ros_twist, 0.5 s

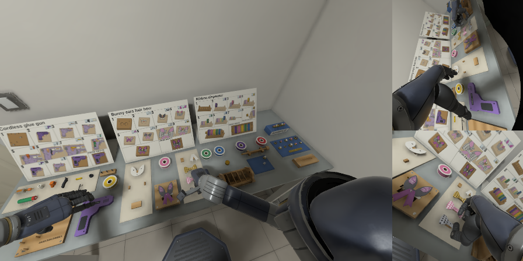R 339 -86 56, -5 3 -100, 100 6 -5, 10, tips 17 29 107, 18 65 108, 6 43 74, -10 40 66, -22 39 60. L 311 353 179, 27 17 -95, -43 90 4, 96, tips 15 12 123, 21 -106 124, 4 -106 125, -13 -107 122, -28 -104 102. Base. Camera 110 -21 688, 66 -18 -73, -26 -96 0

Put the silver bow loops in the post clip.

right_twist: {linear: {x: -0.006, y: -0.007, z: -0.026}, angular: {x: -0.03, y: 0.07, z: -0.08}}
right_gripper: {position: 0.010}
right_thumb: {thumb_x: 0.000, thumb_y: 0.000, thumb_z: 0.000}
right_index: {index_x: 0.000, index_y: 0.000, index_z: 0.000}
right_middle: {middle_x: 0.000, middle_y: 0.000, middle_z: 0.000}
right_ring: {ring_x: 0.000, ring_y: 0.000, ring_z: 0.000}
right_little: {little_x: 0.000, little_y: 0.000, little_z: 0.000}
left_twist: {linear: {x: 0.000, y: 0.000, z: 0.000}, angular: {x: 0.00, y: 0.00, z: 0.00}}
left_gripper: {position: 0.096}
left_thumb: {thumb_x: 0.000, thumb_y: 0.000, thumb_z: 0.000}
left_index: {index_x: 0.000, index_y: 0.000, index_z: 0.000}
left_middle: {middle_x: 0.000, middle_y: 0.000, middle_z: 0.000}
left_ring: {ring_x: 0.000, ring_y: 0.000, ring_z: 0.000}
left_little: {little_x: 0.000, little_y: 0.000, little_z: 0.000}
cmd_vel: {linear: {x: 0.000, y: 0.000}, angular: {z: 0.000}}
